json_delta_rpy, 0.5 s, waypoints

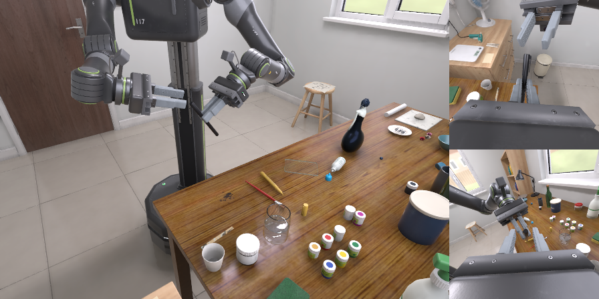R 539 211 365, -45 85 -26, 89 41 -21, 36. L 500 264 303, 62 -56 -55, -68 -73 -3, 9. Camera 1149 444 626, -83 -16 -54, -19 98 0

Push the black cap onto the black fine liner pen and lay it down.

{"right": {"position": {"x": 22.1, "y": -36.7, "z": 23.1}, "rotation": {"roll": 0.0, "pitch": 0.0, "yaw": 0.1}}, "left": {"position": {"x": 0.2, "y": 5.3, "z": -71.2}, "rotation": {"roll": 11.2, "pitch": 12.7, "yaw": 2.5}, "grip": 0.00}}
